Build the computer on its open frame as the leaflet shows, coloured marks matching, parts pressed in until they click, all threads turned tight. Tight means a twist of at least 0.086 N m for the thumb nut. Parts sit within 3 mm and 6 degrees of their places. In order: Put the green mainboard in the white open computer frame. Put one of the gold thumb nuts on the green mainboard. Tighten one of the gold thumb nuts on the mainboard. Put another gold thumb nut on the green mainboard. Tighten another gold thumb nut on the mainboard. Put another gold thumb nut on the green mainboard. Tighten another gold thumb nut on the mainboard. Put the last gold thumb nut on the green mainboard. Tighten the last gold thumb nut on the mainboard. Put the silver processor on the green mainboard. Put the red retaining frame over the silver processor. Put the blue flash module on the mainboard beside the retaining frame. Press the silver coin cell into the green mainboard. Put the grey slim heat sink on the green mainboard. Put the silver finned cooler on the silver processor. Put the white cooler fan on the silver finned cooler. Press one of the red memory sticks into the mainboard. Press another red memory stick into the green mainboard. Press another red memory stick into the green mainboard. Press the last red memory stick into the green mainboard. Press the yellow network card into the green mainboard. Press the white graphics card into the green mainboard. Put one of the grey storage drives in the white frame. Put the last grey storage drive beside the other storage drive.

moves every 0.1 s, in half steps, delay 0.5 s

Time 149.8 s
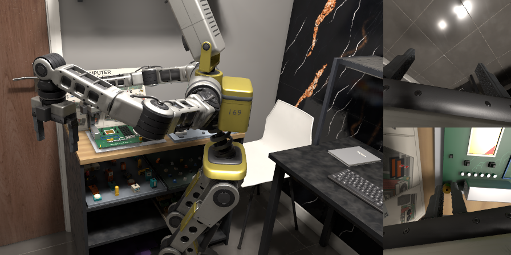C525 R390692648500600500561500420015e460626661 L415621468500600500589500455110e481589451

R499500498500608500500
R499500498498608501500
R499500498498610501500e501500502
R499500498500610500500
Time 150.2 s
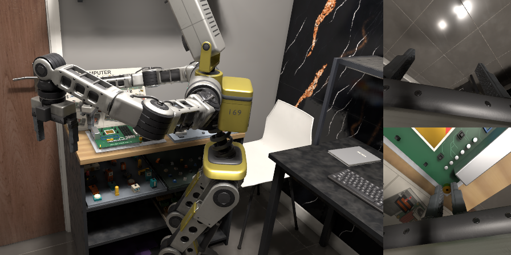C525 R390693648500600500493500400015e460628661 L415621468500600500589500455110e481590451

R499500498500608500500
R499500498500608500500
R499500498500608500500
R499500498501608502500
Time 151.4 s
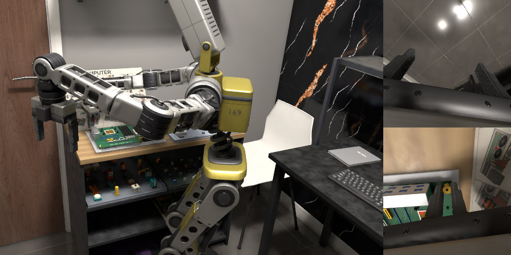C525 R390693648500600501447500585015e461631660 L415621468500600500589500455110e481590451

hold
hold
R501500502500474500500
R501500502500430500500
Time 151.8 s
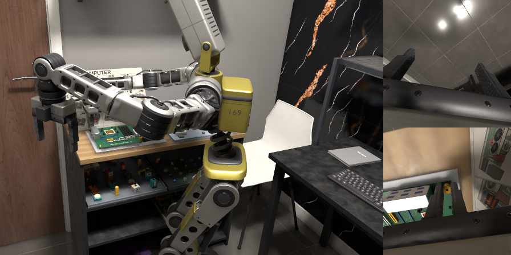C525 R390693648500600501451500587015e461631660 L415621468500600500589500455110e481590451

R500500500500402500500
R500500500500392500500
R500500500500392500500e500490504
R500500500500392500500
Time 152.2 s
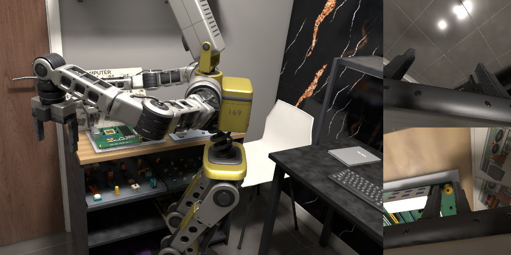C525 R390693648500600501451500587023e460631659 L415621468500600500589500455110e481590451

R498500501500392500500
R500502500500390500500
R500500500500390500500
R500500500499392498500
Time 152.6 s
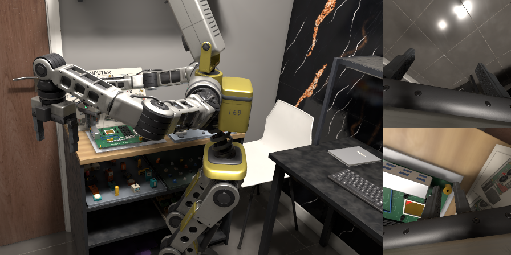C525 R390693648500600501413500549023e461630660 L415621468500600500589500455110e481590451

R500500500499392498500e498490501
R502500499500392500500
R501498502501392502500
R500500500500392500500
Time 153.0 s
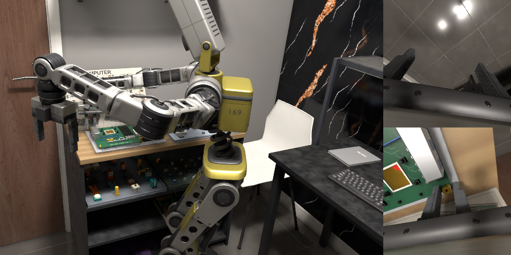C525 R390693648499600501405499469023e461629661 L415621468500600500589500455110e481589451

R500502500500392500500
R500500500500392500500
R500500500500390500500e496488500
R500500500500390500500
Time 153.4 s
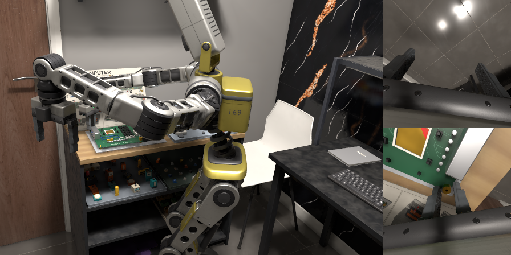C525 R390693648500600500468500405023e460628661 L415621468500600500589500455110e481590451

R500500500500392500500
R500500500500392500500
R500500500501392502500
R500500500501392502500
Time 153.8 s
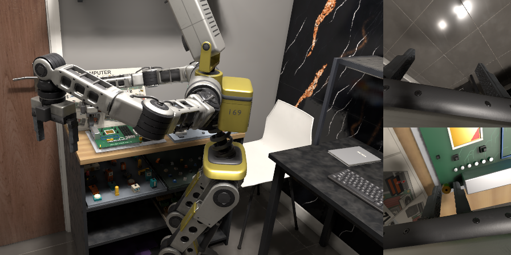C525 R390693648500600499548499412023e460627661 L415621468500600500589500455110e481589451

R500500500502392499500
R500500500502392499500e497492499
R500500500500392500500
R500500500498390501500
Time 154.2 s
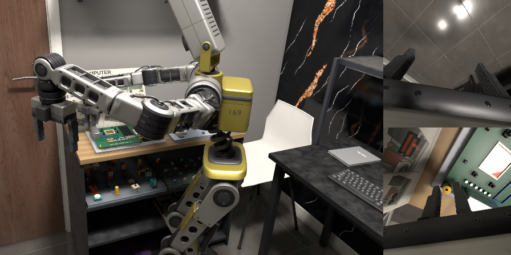C525 R390693648500600499597499477023e460626661 L415621468500600500589500455110e481589451

R498500501500390500500
R500500500500392500500
R500498500500416500500
R500500500500460500500
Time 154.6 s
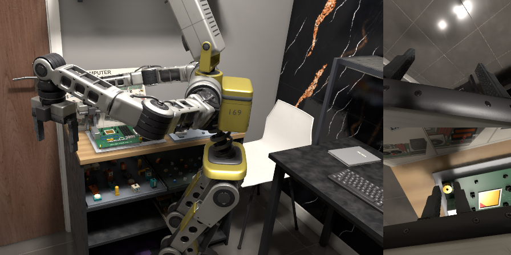C525 R390693648501600500588499547023e460625661 L415621468500600500589500455110e481590451

R500500500
hold
hold
R500500500500500500495
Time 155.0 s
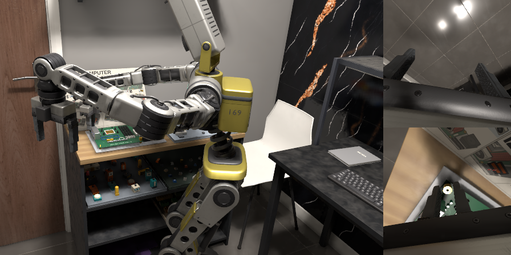C525 R390693648500600500515500599023e460625661 L415621468500600500589500455110e481590451

hold
R500500500500500500495
hold
R499500498500500500495
hold
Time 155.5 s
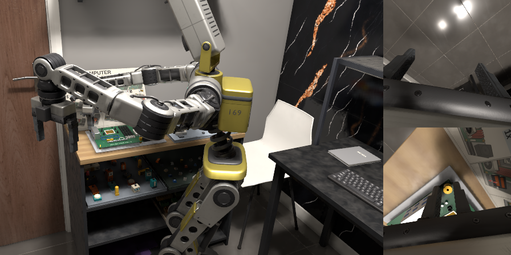C525 R390693648500600500497500600023e460625661 L415621468500600500589500455110e481590451

R499500498500524500500e497492499
R499500498500566500500
R499500498500594500500
R499500498500602500500
R499500498500602500500
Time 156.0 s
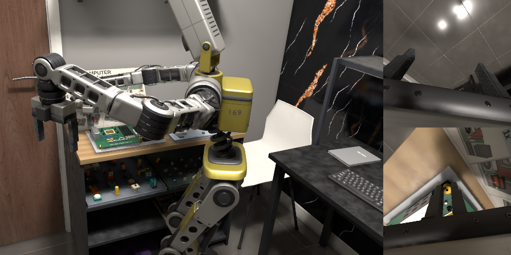C525 R390693648500600500497500600015e460625661 L415621468500600500589500455110e481590451

R499500498500602500500
R499500498500604500500
R499500498501604502500e502498504
R499500498501602502500
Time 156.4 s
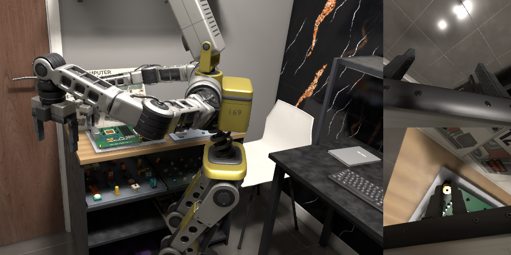C525 R390693648501600500539499592015e459625661 L415621468500600500589500455110e481589451

R499500498498602501500
R499500498498602501500
R499500498500602500500
R499500498500604500500
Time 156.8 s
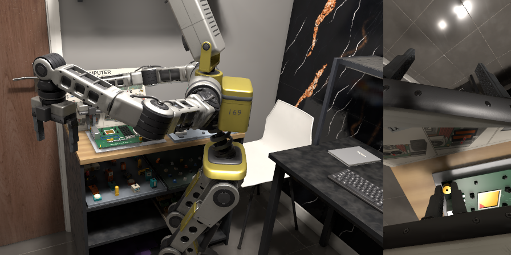C525 R390693648501600500592499538015e460626661 L415621468500600500589500455110e481589451

R499500498498604501500e501500502
R499500498498602501500
R499500498500602500500
R499500498500602500500
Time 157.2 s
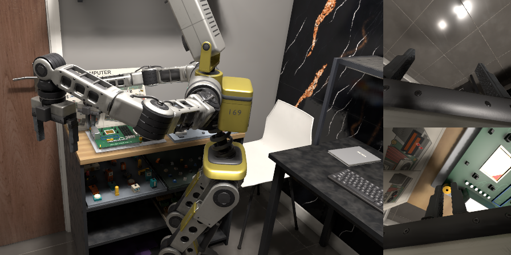C525 R390693648500600500593500462015e460626661 L415621468500600500589500455110e481590451

R499500498498602501500
R499500498498602501500e501500502
R499500498500602500500
R499500498500602500500
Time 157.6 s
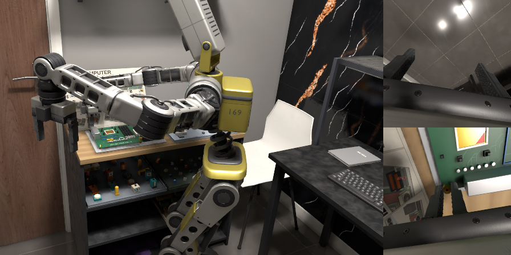C525 R390693648500600500539500408015e460627661 L415621468500600500589500455110e481589451

R499500498500602500500
R499500498498602501500
R499500498498604501500
R499500498500604500500e500498500
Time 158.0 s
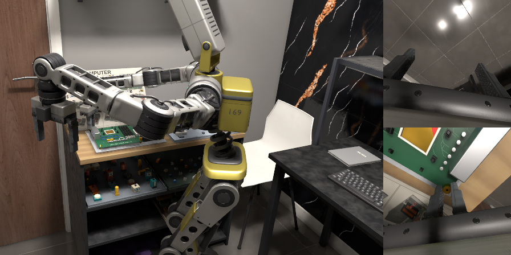C525 R390693648500600500463500407015e460628661 L415621468500600500589500455110e481589451

R499500498500602500500
R499500498500602500500
R499500498500602500500
R499500498501602502500
